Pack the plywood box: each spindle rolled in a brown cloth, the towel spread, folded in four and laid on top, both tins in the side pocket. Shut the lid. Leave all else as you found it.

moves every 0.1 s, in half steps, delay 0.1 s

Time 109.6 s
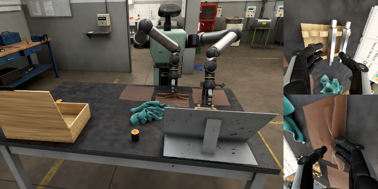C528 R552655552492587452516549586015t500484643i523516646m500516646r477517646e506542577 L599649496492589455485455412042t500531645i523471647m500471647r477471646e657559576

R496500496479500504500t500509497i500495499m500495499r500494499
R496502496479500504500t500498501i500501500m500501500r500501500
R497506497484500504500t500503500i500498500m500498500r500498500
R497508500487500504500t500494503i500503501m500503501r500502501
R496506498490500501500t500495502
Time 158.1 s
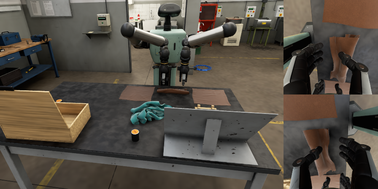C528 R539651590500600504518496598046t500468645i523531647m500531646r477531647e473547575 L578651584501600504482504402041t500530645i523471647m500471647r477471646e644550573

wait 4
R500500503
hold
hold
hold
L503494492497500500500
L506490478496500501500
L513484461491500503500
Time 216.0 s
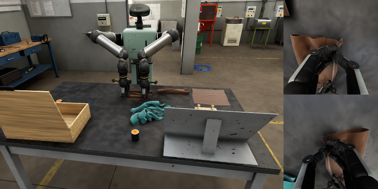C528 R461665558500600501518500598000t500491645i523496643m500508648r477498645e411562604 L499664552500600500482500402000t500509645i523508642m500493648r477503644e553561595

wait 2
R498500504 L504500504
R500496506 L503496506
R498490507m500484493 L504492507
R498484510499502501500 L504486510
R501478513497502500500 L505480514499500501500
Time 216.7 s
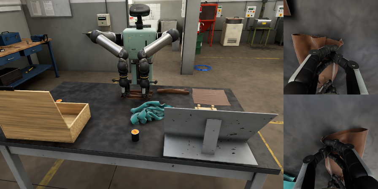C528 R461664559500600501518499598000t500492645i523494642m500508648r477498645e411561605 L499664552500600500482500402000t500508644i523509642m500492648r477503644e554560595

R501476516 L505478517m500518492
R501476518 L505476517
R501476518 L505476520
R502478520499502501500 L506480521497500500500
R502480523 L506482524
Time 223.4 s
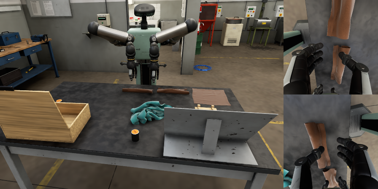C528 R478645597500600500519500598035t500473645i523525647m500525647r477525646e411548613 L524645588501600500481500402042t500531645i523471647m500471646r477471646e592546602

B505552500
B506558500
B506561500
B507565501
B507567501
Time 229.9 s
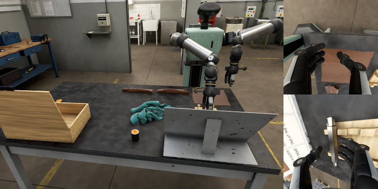C528 R596654480491589456516545588042t500469645i523529647m500529647r477529646e571568577 L663647566500600500480500402032t500526645i523476646m500476647r477476646e729548586

R508510503
R504512499
R502514496
R499514496
R497512497
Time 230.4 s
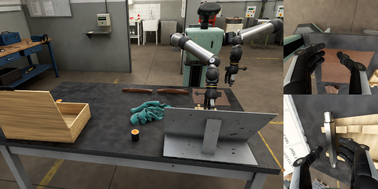C528 R597658478492589456516545588042t500469645i523529647m500529647r477529646e574572577 L663647566500600500480500402032t500526645i523476646m500476647r477476646e729548586

R497508497 L497498503
R497506500
hold
hold
hold
Rt500503500i500496500m500497500r500497500
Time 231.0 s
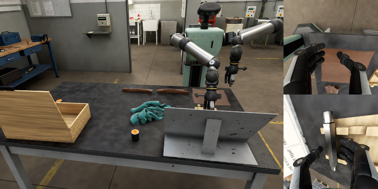C528 R597659477492589456516545588042t500470645i523529647m500529647r477529646e575574576 L663647566500600500480500402032t500526645i523476646m500476647r477476646e729548586

Rt500505500i500495500m500495500r500495500
Ri500495500
Rt500505500i500495500m500495500r500495500
Rt500505500i500495500m500495500r500495500
Rt500505500i500495500m500495500r500495500
Rt500505500i500495500m500495500r500495500
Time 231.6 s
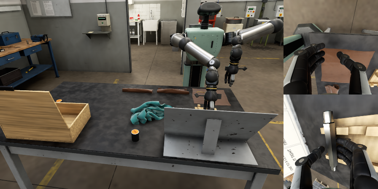C528 R597659477492589456516545588029t500476645i523522647m500522647r477523647e575574576 L663647566500600500480500402032t500526645i523476646m500476647r477476646e729548586

Rt500505500i500499500m500498500r500501500
Rt500505500m500501500
Rt500505500m500501500r500502500
Rt500501500i500498500m500498500r500499500
Rt500510496i500491497m500492498r500493498
Rt500521490i500485495m500486496r500487496
Rt500528485i500482493m500483494r500483495
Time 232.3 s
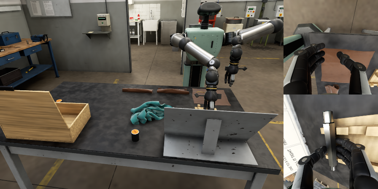C528 R597660477492589456516545588019t500483644i523519647m500519647r477520646e575574576 L663647566500600500480500402032t500526645i523476646m500476647r477476646e729548586

Rr500485495
Ri500482493m500484494r500485495
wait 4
R498494504
hold
hold
R498484507
R501472510
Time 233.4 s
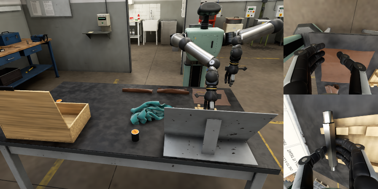C528 R597660478492589456516545588018t500483644i523519646m500519647r477519646e574573576 L663647566500600500480500402032t500526645i523476646m500476647r477476646e729548586

R502456517500500500500
R505448528501500499500
R509446544504500499500
R515454560509500497500
R522470573511500498500e480462511
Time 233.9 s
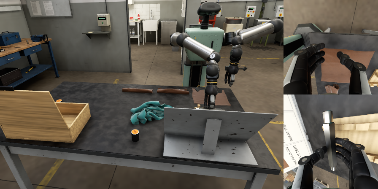C528 R599649485492590458516543589018t500483644i523519646m500519647r477519646e567563578 L663647566500600500480500402032t500526645i523476646m500476647r477476646e729548586

R529484583513500499500e484470509
R531492589513500499500e486476508
R530496587514500498500e487482507
R530496590514500498500e489486505
R531496589514500498500e490492504
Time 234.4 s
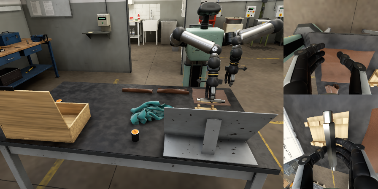C528 R607647506494595468517532593018t500483644i523519646m500519647r477519646e562555581 L663647566500600500480500402032t500526645i523476646m500476647r477476646e729548586

R531496589514500498500e493492504
R531498589514500498500e496492504
R530498590514500498500e497494503
R530500590514500498500e499496501
R528504589514500498500e499502499
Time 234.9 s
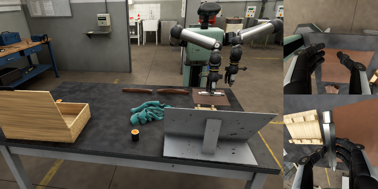C528 R615647530496598480518521596018t500483644i523519646m500519647r477519646e559553582 L663647566500600500480500402032t500526645i523476646m500476647r477476646e729548586

R527510587511500498500e500508497
R524516584511500498500e500510497
R523518583511500498500e507500499
R518520571510500499500e511492500
R514524556507500499500e511500498
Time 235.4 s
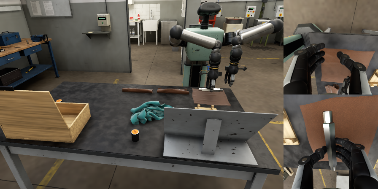C528 R622652552498599490518510598018t500483644i523519646m500519647r477519646e559553582 L663647566500600500480500402032t500526645i523476646m500476647r477476646e729548586

R509528538504500499500e509514495
R503530524504500499500e507518493
R500524514
R500516508
R500506506
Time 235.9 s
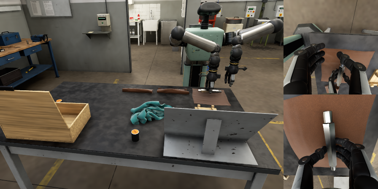C528 R624660559499600493518507598018t500483644i523519646m500519647r477519646e561557581 L663647566500600500480500402032t500526645i523476646m500476647r477476646e729548586

hold
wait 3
R499496501
R500496500
R499496501
hold
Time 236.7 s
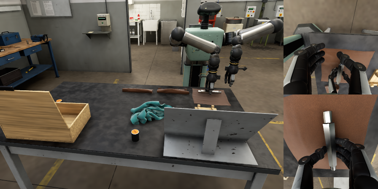C528 R624661559499600493518507598018t500483644i523519646m500519647r477519646e561557581 L663647566500600500480500402032t500526645i523476646m500476647r477476646e729548586

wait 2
R499498501
R500502500
R499504501
R499502501
R499502501
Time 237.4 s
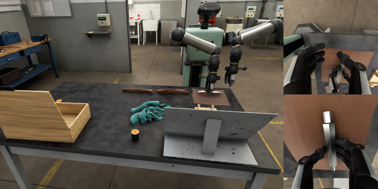C528 R624663559499600493518507598018t500483644i523519646m500519647r477519646e561558580 L663647566500600500480500402032t500526645i523476646m500476647r477476646e729548586

R500502503
R498504504i500483494m500483494
R500502503
R500494503
R497494503
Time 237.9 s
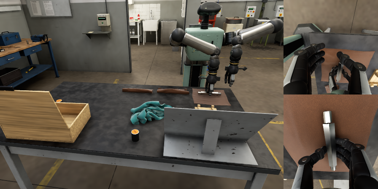C528 R624664559499600493518507598018t500483644i523519647m500519647r477519646e561559580 L663647566500600500480500402032t500526645i523476646m500476647r477476646e729548586

hold
R499496501
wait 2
R500498503t500523489i500485495m500485495r500487496
Rt500510496i500494498m500494498r500494498
Rt500499500i500501500m500501500r500501500
hold
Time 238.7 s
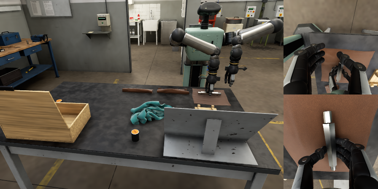C528 R624664559499600493518507598019t500483644i523519647m500519647r477520646e561559580 L663647566500600500480500402032t500526645i523476646m500476647r477476646e729548586

Ri500501500m500501500r500501500
R497500503t500500499i500501500m500501500r500501500
Rt500498500i500502500m500502500r500502500
Rt500493500i500505500m500505500r500506500
R499498501t500492500i500506499m500505499r500506499
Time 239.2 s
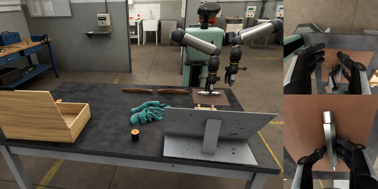C528 R624664559499600493518507598025t500480644i523522647m500522647r477523647e561559580 L663647566500600500480500402032t500526645i523476646m500476647r477476646e729548586

Rt500494500i500503499r500506499
Rm500502499r500502500
Rt500499501r500499501
Ri500499500m500499500
Rr500497500
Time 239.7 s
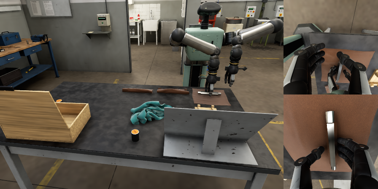C528 R624664559499600493518507598036t500473645i523526646m500527646r477528647e561559580 L663647566500600500480500402032t500526645i523476646m500476647r477476646e729548586

hold
hold
R499492501m500499500
R499484501r500498500
R499478501
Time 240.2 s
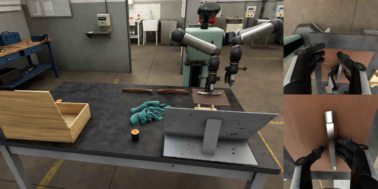C528 R624664559499600493518507598035t500473645i523526646m500526646r477526647e561559580 L663647566500600500480500402032t500526645i523476646m500476647r477476646e729548586

R498476504r500499500
R500474503
R500476503
R499484501
hold
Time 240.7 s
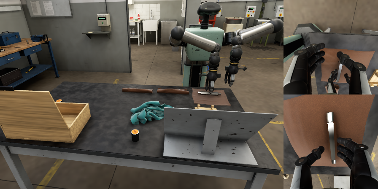C528 R624658559499600493518507598035t500473645i523526646m500526646r477525647e560555581 L663647566500600500480500402032t500526645i523476646m500476647r477476646e729548586

hold
hold
R484496515501500499500 L486506508
R469494529504500499500 L474514513500498500500
R459494538507500499500 L465520519
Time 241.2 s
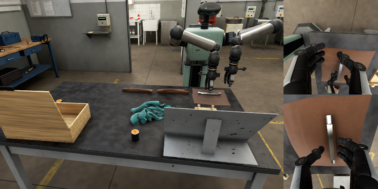C528 R621657562499600495518505598035t500473645i523526646m500526646r477525647e556555582 L660649567500600500481500402032t500526645i523476646m500476647r477476646e727549584

R456496541507500499500 L463522519
R456500544507500499500 L463526516
R462504547 L464526514
R467512547e469502510 L466528513500498500500
R472516543 L470530509
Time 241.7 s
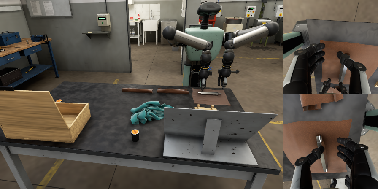C528 R611658574500600499518501598035t500473645i523526646m500526646r477525647e545555585 L651656571501600500482500402032t500526645i523476646m500476647r477476646e717553578

R479522533 L479530506
R488526525 L487526507
R494522517 L491520505
R497516511 L496514504
hold
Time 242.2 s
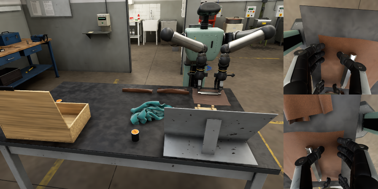C528 R607664579500600499518501598035t500473645i523526646m500526646r477525647e542558585 L647663572500600500482500402032t500526645i523476646m500476647r477476646e712557576

L500502503
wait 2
R499500501
hold
L501498501
hold
L501498501
hold
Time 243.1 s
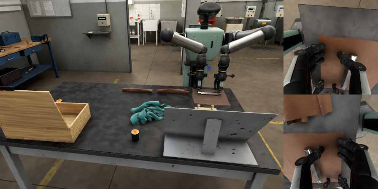C528 R607664580500600499518501598035t500473645i523526646m500526646r477525647e542559585 L647663572500600500482500402032t500526645i523476646m500476647r477476646e713558575

hold
L500500503
R500500503 L500504503
R501502501 L501506504
R501504501 L500506503
R500504503 L500504503
R500504503 L500504503
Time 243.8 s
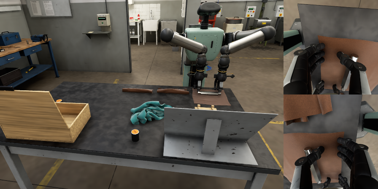C528 R607665579500600500518500598035t500473645i523526646m500526646r477525647e542559585 L647664572500600500482500402031t500526645i523476646m500476647r477476646e712559575

R500504503
R499504501
Ri500500501m500500501 L501502501
Lt500500499m500499499
Lm500499499
Lm500499500
Rt500500499 L500502503
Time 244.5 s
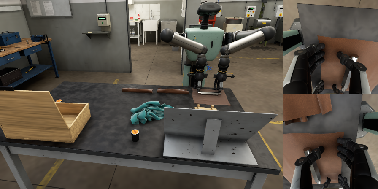C528 R607665580500600500518500598034t500473645i523525647m500525647r477525646e542559585 L647665572500600500482500402032t500526644i523476646m500476646r477476646e713559575

R500504503500500500500
Lt500496500i500502500m500501500r500502500
Lt500492498i500504499m500503499r500504499
R500504500t500503500i500497500m500496500r500497500 L500502500t500486496i500507498m500506498r500507498
R499502499t500504501i500495500m500495500r500495500 L500502497t500481493i500510497m500510497r500510497
R499502496m500495500 L499502496t500483494i500510498m500510498r500509498
R497502494t500504500i500495500m500495500r500495500 L499500496i500508499m500508499r500508499
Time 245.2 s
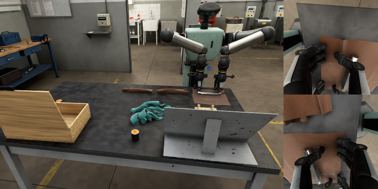C528 R607665579500600500518500598028t500476645i523522646m500522646r477522646e542559585 L647665572500600500482500402011t500512640i523484644m500483644r477484644e712559575

R499502496t500505500i500496500m500495500r500495500 L500500497t500492498i500507499m500506499r500507499
R500498503t500505500i500496500m500495500r500495500 L500498503t500512507i500495503m500495503r500494503
Ri500496500m500496500r500495500 Lt500510507i500496503m500497503r500496503
R500500503t500504500i500496500m500496500r500495500 L500498503t500507506i500499503m500499503r500499503
Rt500505500i500496500m500495500r500495500 Lt500501503r500501502
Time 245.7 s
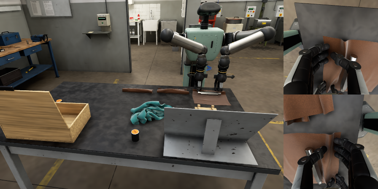C528 R607665579500600500518500598016t500482645i523516646m500515646r477515646e542559585 L647665571500600500482500402008t500512643i523487646m500486645r477486645e712559575

Ri500496500r500495500 Lt500498501i500503501m500503501r500503501
Rt500505500i500496500m500496500r500495500 Lt500497500i500504500m500504500r500504500
Rt500505500i500496500m500495500r500495500 Lt500496500i500505500m500505500r500505500
Rt500505500i500496500r500495500 Lt500496500i500505500m500505500r500505500
Rt500505500i500496500m500495500r500495500 Li500505500m500504500r500504500
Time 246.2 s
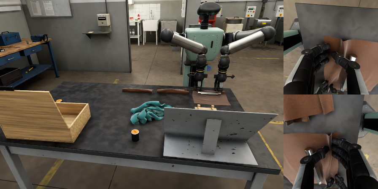C528 R607665579500600500518500598004t500488645i523510646m500509647r477508647e542559585 L647664571500600500482500402000t500509644i523492646m500491646r477492646e712559575

Rt500505500i500496500m500495500r500495500 Lt500496500i500505500m500505500r500504500
Rt500505500i500496500m500495500r500495500 Li500505500m500505500r500504500
Rt500506500i500496501m500494500r500495500 Lt500496500i500505500r500504500
Rt500502499i500495500m500498499 Lt500500499m500501499r500504500
Ri500495500 Lt500493497i500503499m500505498r500503499
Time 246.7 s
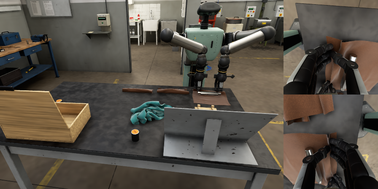C528 R607664579500600500518500598000t500490647i523505647m500507648r477502647e542559585 L647664571500600500482500402000t500507645i523499647m500493648r477497646e712559575

Rt500510496i500497498m500493497r500497498 Lt500485493i500506497m500510496r500506497
Rt500517492i500495497m500489496r500493496 Lt500478488i500509495m500514494r500509495
Rt500524487i500492495m500485494r500490494
Rt500524487 Lt500483490
Lt500485491
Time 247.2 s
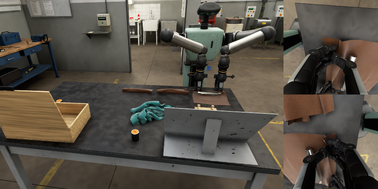C528 R607665578500600500518500598000t500492646i523497643m500508648r477496644e542559585 L647664571500600500482500402000t500501642i523507642m500491647r477504643e712559575

hold
Rm500483493r500495498
hold
L500498503
hold
hold
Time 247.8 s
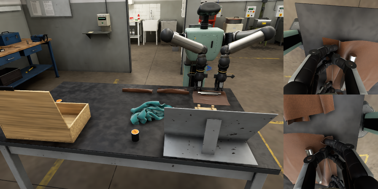C528 R607665578500600500518500598000t500493645i523494642m500509648r477493643e542559585 L647664571500600500482500402000t500500642i523508642m500489648r477506642e712559575

Lm500518493
hold
L501502501t500490494i500497501m500515494r500497501
L503506503499500501500t500505500i500485504m500504497r500486504
L501506504497500500500t500520502i500472505m500490498r500478504
L501506504497500500500t500522503i500477504m500486499r500476504
L503504503497500500500t500522503i500482502m500485500r500481502
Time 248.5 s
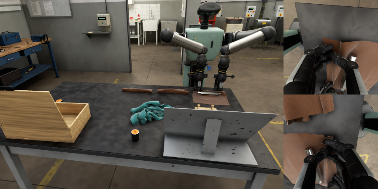C528 R607665578500600500518500598000t500493645i523494642m500509648r477492643e542559585 L647665571500600499482499402008t500512643i523489646m500486646r477489645e712559575

L501502504497500500500t500515501i500485501m500484500r500485501
Lt500512501i500486501m500487501r500487501
Lt500510501i500487501m500489501r500488501
Lt500508500i500489501r500490501
Lt500504500
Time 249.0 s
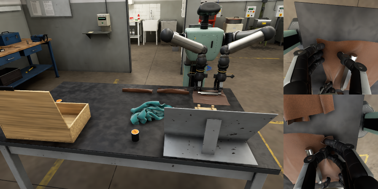C528 R607665578500600500518500598000t500493645i523494642m500509648r477493643e542559585 L647664572500600498482498402039t500528645i523474646m500471646r477474646e712559575

Lt500497499i500499500m500499500r500499500
Lt500488498i500506500m500504500r500505500
Lt500480494i500511498m500509498r500510498
Lt500479493i500513498m500511498r500511498
Lt500486496m500508499
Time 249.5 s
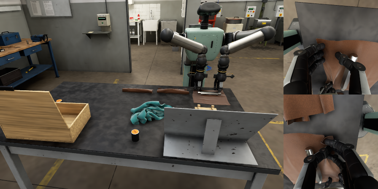C528 R607665578500600500518500598000t500493645i523494642m500509648r477493643e542559585 L647665572500600498482498402019t500514641i523481645m500477644r477482644e712559575

L501500501t500513504i500494502m500498502r500492502
Li500489503m500494504r500488504
Li500487503m500492504r500487504
Li500490502r500489503
Li500493502m500494502
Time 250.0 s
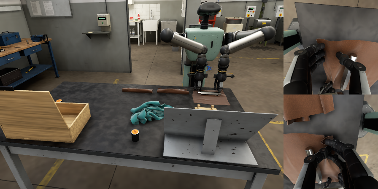C528 R607665578500600500518500598000t500494645i523494642m500510648r477493643e542559585 L647664572500600498482498402031t500525645i523474647m500476647r477476647e712559575

Li500495501m500495501r500492501
hold
Li500497500
L503504503i500498500
L501502501503502500500i500499500r500496501
L501500499506502500500m500498500r500497501
L500500497507500499500i500501500r500499500
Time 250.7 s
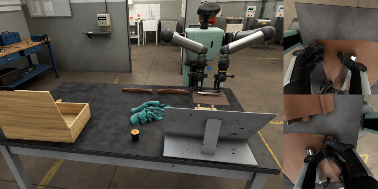C528 R607665578500600500518500598000t500494645i523494642m500510648r477493643e542559585 L647664571500600500482500402036t500527645i523471647m500473647r477471647e713559575

L500498497509500497500i500503500
L499498499m500502499r500501499
L500500500m500503499r500503499
Lr500504499
Li500501500
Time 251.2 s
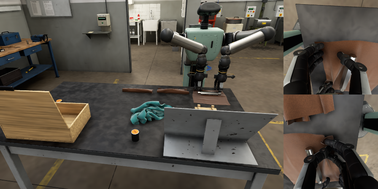C528 R607665578500600500518500598000t500494645i523494642m500510648r477491642e542559585 L647664571501600504482504402035t500526645i523474647m500474647r477472647e712559575

hold
Lr500501500
L499502501
L499504501
L500506503
hold
Lt500502501
hold
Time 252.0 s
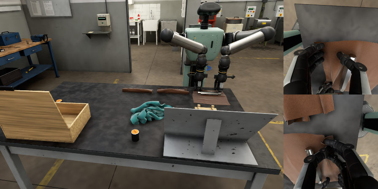C528 R607665578500600500518500598000t500494645i523494642m500510648r477491642e542559585 L647664570501600503482503402033t500526644i523475647m500474646r477475646e712559575

hold
hold
hold
Lt500503502
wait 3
Lt500504501
L500504503500500500500
hold
L500504503500500500500
hold
